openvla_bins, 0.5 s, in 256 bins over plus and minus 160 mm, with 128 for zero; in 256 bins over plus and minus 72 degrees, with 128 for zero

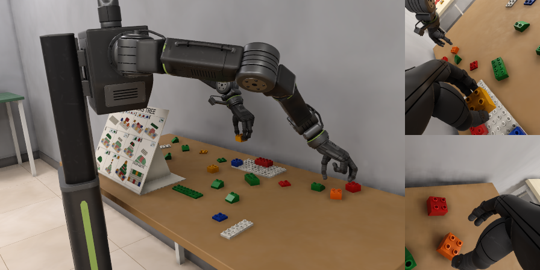R 399 124 1145, 8 96 25, 93 2 -37, 56, tips 13 5 105, 20 73 106, 6 74 105, -8 34 55, -18 33 50. L 145 5 1419, 6 96 26, -53 -18 83, 26, tips 14 -18 104, 20 -57 105, 5 -56 105, -9 -36 47, -19 -35 43. Base. Camera 506, -8 -96 -25

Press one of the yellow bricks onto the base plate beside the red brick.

128 128 128 128 128 128 178 128 128 128 128 128 128 128 128 128 128 128 128 128 128 128 140 186 137 127 122 126 35 126 128 128 128 128 128 128 128 129 128 128 128 128 128 128 128 128 128
